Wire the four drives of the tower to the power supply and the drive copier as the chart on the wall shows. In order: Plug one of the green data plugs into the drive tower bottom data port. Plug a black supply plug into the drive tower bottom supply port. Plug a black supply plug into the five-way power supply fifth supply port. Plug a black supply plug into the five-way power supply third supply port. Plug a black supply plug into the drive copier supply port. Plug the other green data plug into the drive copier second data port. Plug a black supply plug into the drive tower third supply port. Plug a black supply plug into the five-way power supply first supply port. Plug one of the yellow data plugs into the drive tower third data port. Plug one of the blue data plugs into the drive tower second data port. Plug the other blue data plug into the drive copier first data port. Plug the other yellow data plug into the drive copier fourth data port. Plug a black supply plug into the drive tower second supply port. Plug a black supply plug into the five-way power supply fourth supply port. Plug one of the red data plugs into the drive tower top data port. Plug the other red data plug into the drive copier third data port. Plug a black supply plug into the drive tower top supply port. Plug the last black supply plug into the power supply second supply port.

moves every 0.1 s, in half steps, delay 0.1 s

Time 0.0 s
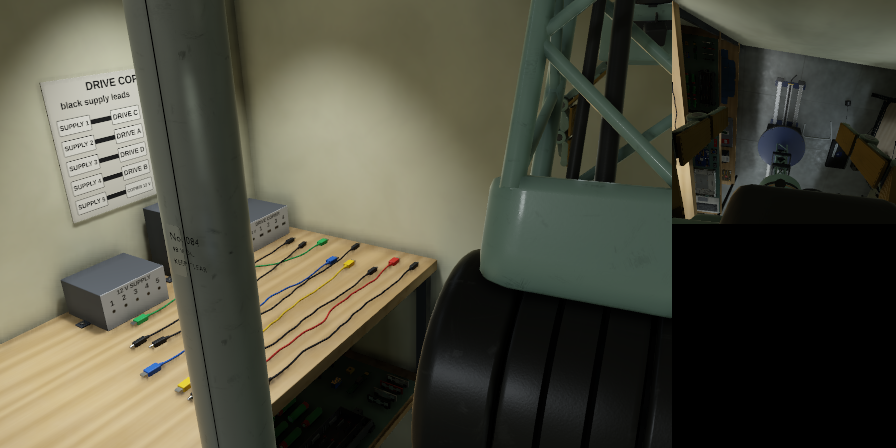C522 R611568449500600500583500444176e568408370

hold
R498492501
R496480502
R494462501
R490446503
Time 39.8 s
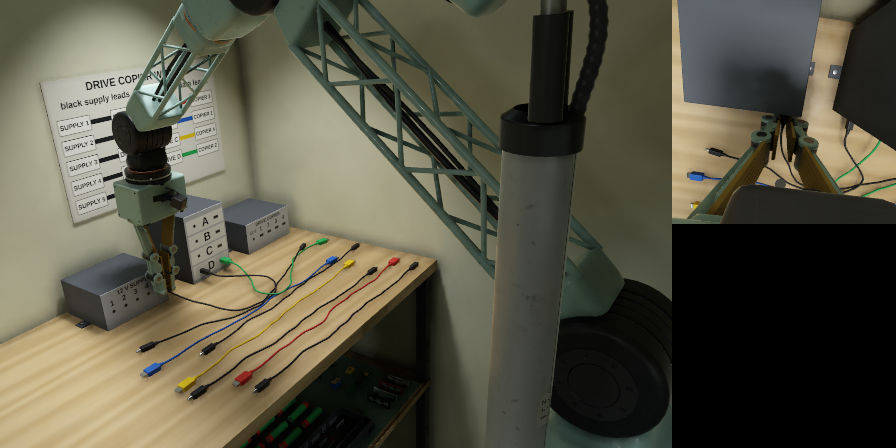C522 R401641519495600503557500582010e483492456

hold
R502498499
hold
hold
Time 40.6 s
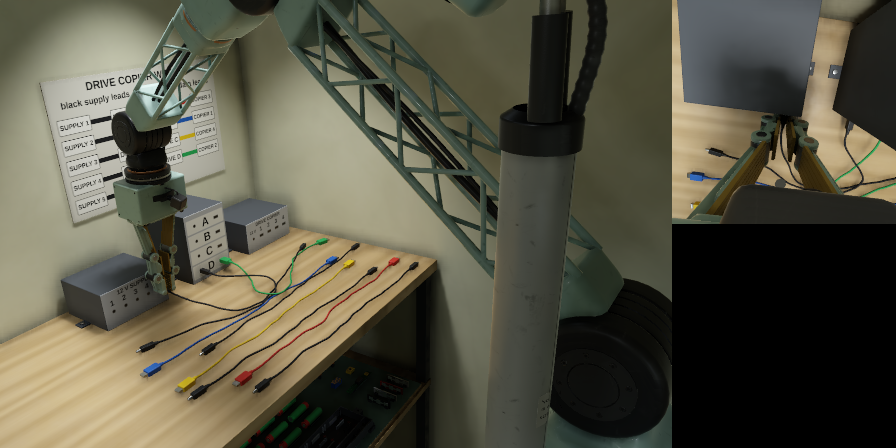C522 R401641520495600503557500582014e483492456

R512468474501486502500
R518478451500472500500
R524484427500456500500
R524488419500442500500
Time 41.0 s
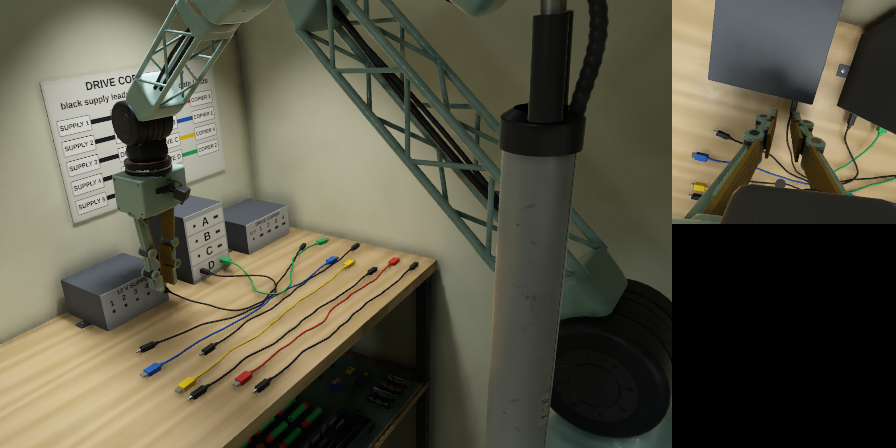C522 R404635512493600503544500590032e487486452

R514492426499436498500
R503498438497434499500
R495502446496434497500
R495500451496434497500
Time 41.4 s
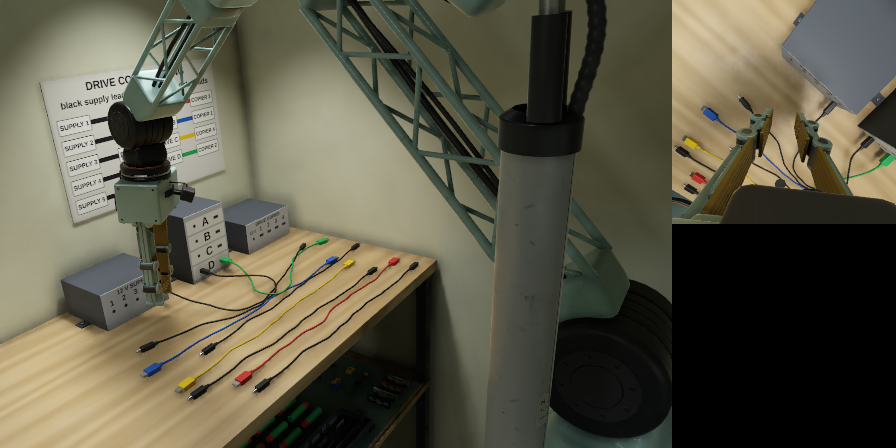C522 R406634497492600501497499600040e490478443

R493502450497434499500
R494504452497436499500
R494510452497442499500
R493520454497448499500
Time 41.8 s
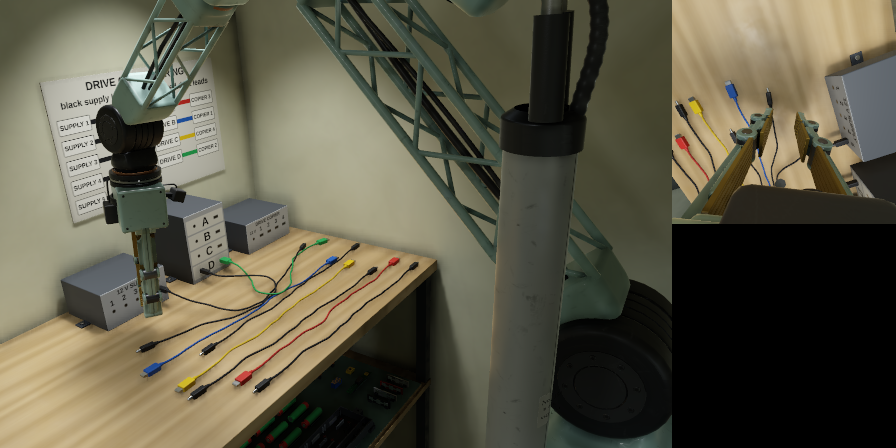C522 R405634486494600497450499587040e489477439

R496522462498462501500
R498520474498476501500
R500512487
hold
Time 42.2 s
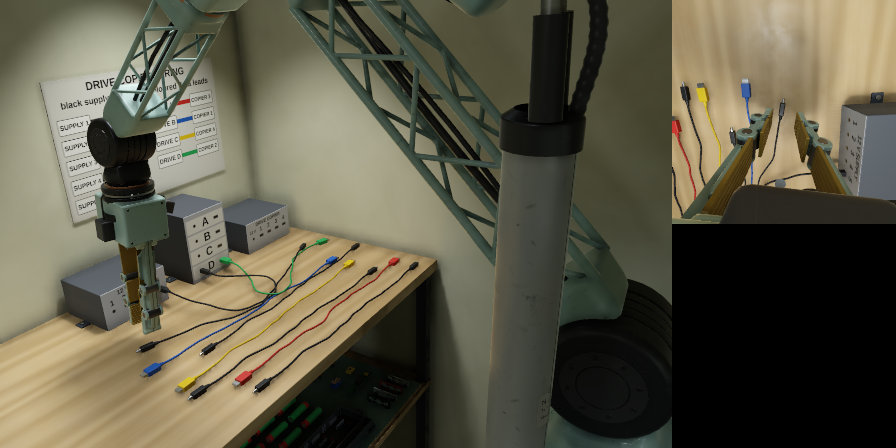C522 R404639479495600495429500571040e486478437

R500500500
R498500501500500500500
hold
hold
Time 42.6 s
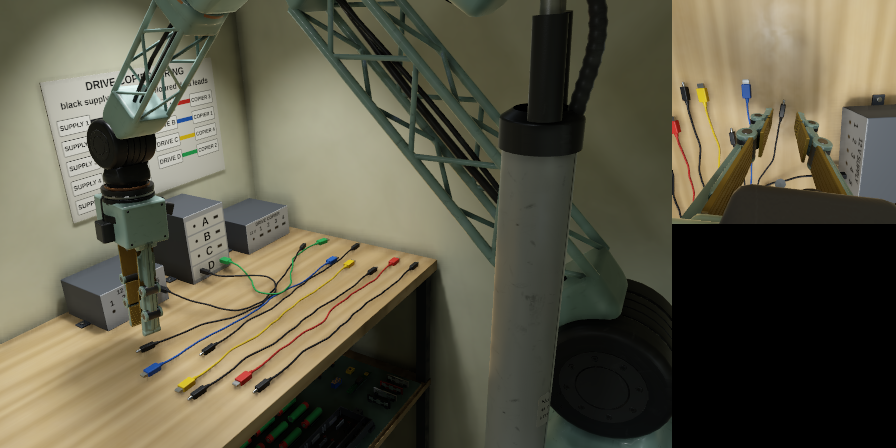C522 R404639479495600495429500571040e486479437

R504514498500502500482
R505528497500504500500
R505536497500506500500
R504536498
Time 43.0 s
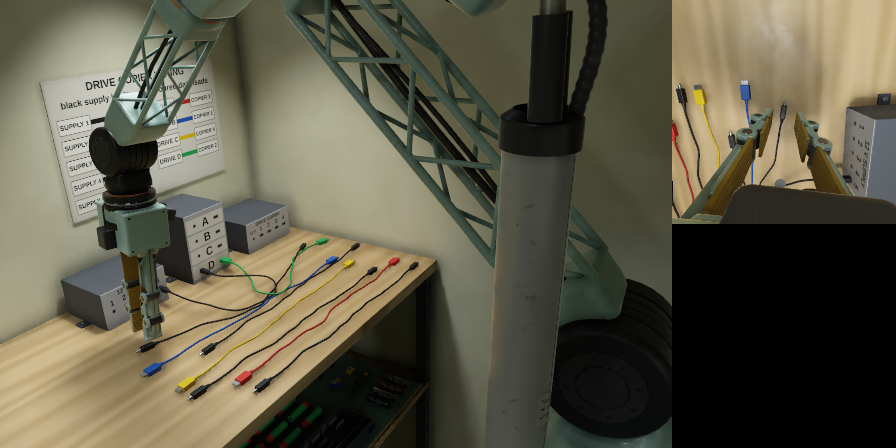C522 R405643478495600495431500572036e485480437

R502532499500502500500
R500526500
R500514500
hold
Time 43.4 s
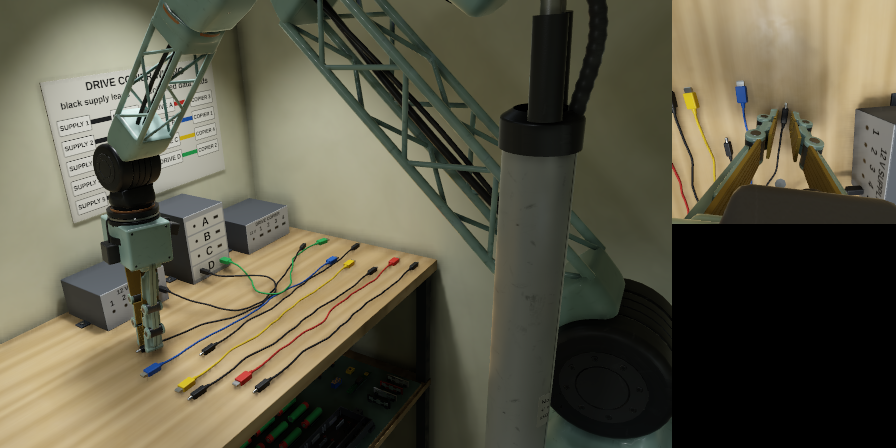C522 R405649478495600495432500573022e482483439

hold
R500500500500500500478
hold
hold
